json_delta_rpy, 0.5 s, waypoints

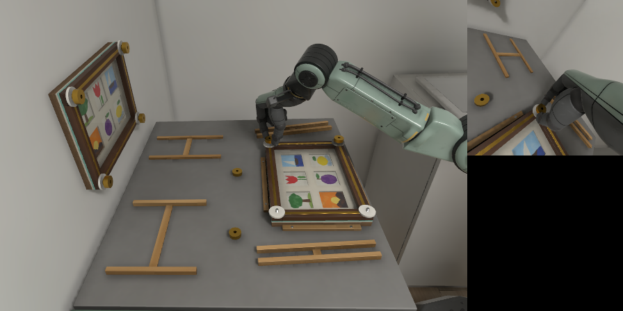R 694 213 835, 2 -1 -100, 97 -23 2, 9, tips 19 35 148, 22 73 150, 8 54 84, -14 50 75. Base. Camera 186 765 1306, 63 -52 -58, -66 -75 -4

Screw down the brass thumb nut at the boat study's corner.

{"arm": {"position": {"x": 0.2, "y": 0.5, "z": 0.4}, "grip": 0.13, "thumb": {"thumb_x": -6.4, "thumb_y": -2.7, "thumb_z": 0.0}, "index": {"index_x": 6.8, "index_y": 3.6, "index_z": 0.0}, "middle": {"middle_x": 0.0, "middle_y": -0.1, "middle_z": -0.4}, "ring": {"ring_x": 0.0, "ring_y": 0.5, "ring_z": -0.3}}}
